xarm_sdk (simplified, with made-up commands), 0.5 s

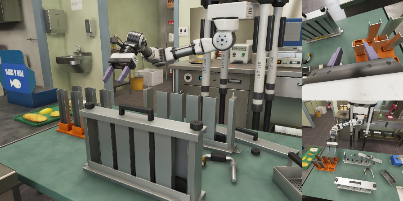R 844 -187 211, 76 12 -64, 13 -99 -3, 65. Base. Camera 1484 522 387, -75 -61 -27, -63 78 -3
arm.set_servo_cartesian([844.3, -186.7, 211.0, -177.2, -50.1, 5.4])
arm.set_gripper_position(503)
base.move(0.0, 0.0, 0.0)

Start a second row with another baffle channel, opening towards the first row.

arm.set_servo_cartesian([850.9, -202.2, 206.0, -177.2, -50.4, 5.3])
base.move(-0.1, 0.1, 0.0)
